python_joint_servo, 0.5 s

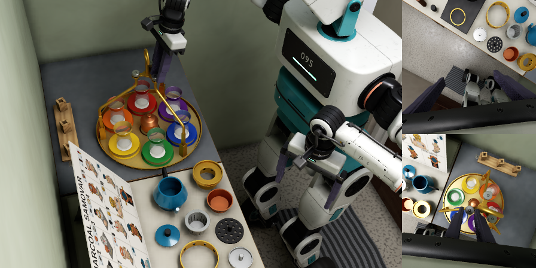R joints 117 66 -103 119 95 -87 53, 438 -292 274, 23 0 -97, -2 -100 0, 28. L joints 106 66 -87 136 108 -97 97, 300 240 259, 0 0 -100, 43 -90 0, 128. Torso joints 387. Base. Camera 957 722 1352, -36 -53 -76, -86 51 5
right.servo_j([2.045, 1.146, -1.799, 2.072, 1.650, -1.519, 0.933])
right.gripper.move(0.028)
left.servo_j([1.857, 1.151, -1.523, 2.379, 1.877, -1.698, 1.699])
left.gripper.move(0.128)
torso.move(0.387)
base.move(0.000, 0.000, 0.000)

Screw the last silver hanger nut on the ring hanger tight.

right.servo_j([2.067, 1.013, -1.843, 2.041, 1.631, -1.602, 1.605])
right.gripper.move(0.000)
left.servo_j([1.858, 1.149, -1.523, 2.378, 1.878, -1.699, 1.700])
